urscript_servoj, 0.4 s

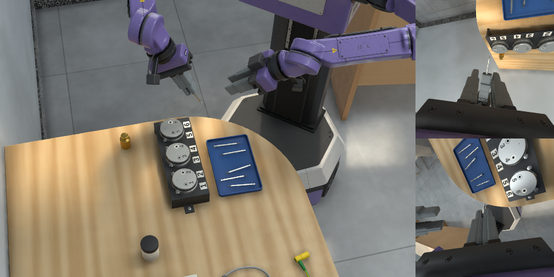R joints 124 29 52 79 127 85 -20, 548 -94 186, -16 45 -88, 38 -80 -47, 4. L joints 120 45 65 110 -39 -39 -18, 505 6 212, 20 -74 -64, 97 26 0, 25. Torso joints 672. Camera 1433 406 1323, -54 -27 -80, -47 88 2
servoj([2.1605, 0.4977, 0.9071, 1.3711, 2.2185, 1.4904, -0.3543]) # right
rq_move(244) # right
servoj([2.0977, 0.7804, 1.1393, 1.9234, -0.6806, -0.6819, -0.3211]) # left
rq_move(187) # left
set_torso([0.672])

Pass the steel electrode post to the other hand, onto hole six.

servoj([2.1735, 0.3679, 0.8205, 1.2711, 2.0333, 1.5576, -0.5500]) # right
rq_move(254) # right
servoj([2.1211, 0.8214, 1.1462, 1.9361, -0.6490, -0.7283, -0.3237]) # left
